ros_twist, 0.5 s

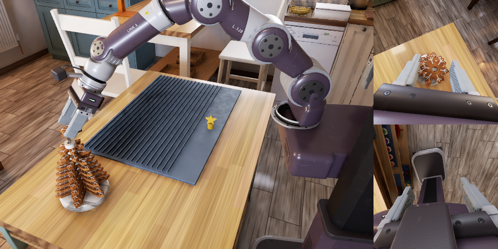R 255 -110 274, 0 0 -100, 0 -100 0, 94. L -79 793 256, -39 47 -79, 77 64 1, 58. Base. Camera -619 405 693, 80 11 -59, 14 -99 1

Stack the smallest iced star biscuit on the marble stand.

right_twist: {linear: {x: 0.000, y: 0.000, z: 0.000}, angular: {x: 0.00, y: 0.00, z: 0.00}}
right_gripper: {position: 0.094}
left_twist: {linear: {x: -0.010, y: 0.014, z: -0.035}, angular: {x: 0.00, y: 0.00, z: 0.00}}
left_gripper: {position: 0.055}
cmd_vel: {linear: {x: 0.000, y: 0.000}, angular: {z: 0.000}}
